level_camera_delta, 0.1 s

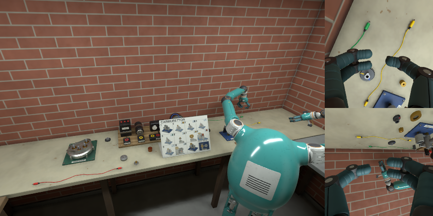R 1105 730 1220, -46 59 66, -84 -5 -54, 26, tips 0 -22 129, 12 21 130, -12 21 130. L 876 811 1573, 29 95 9, 64 -13 -76, 22, tips 0 20 129, 12 -19 130, -12 -20 130. Base. Camera 971, 0 46 89, 100 -1 0

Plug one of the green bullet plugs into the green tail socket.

R500500500t500500500m500500500 L499524520514512497501t500500500i500500500m500500500 B500500500
